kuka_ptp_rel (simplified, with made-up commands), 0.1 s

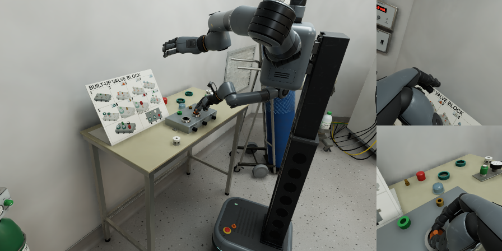R joints -8 13 -54 107 -40 -76 137, 447 -27 927, 51 43 -75, 46 -87 -19, 0, tips 17 36 123, 24 58 125, 6 45 63, -14 42 57. L joints -33 109 47 144 -140 49 -30, 489 166 1289, 62 -62 -48, -74 -66 -11, 96, tips 17 13 122, 29 -106 123, 6 -107 125, -18 -107 121. Torso joints 801. Base. Camera 31 1163 1493, 32 -82 -47, -92 -39 5

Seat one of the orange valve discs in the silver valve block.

R: PTP_REL {A1 -0.02, A2 -0.06, A3 -0.05, A4 -0.31, A5 -0.12, A6 0.19, A7 0.21}
L: PTP_REL {A1 0.01, A2 -0.05, A3 0.01, A4 0.03, A5 0.01, A6 0.02, A7 -0.04}
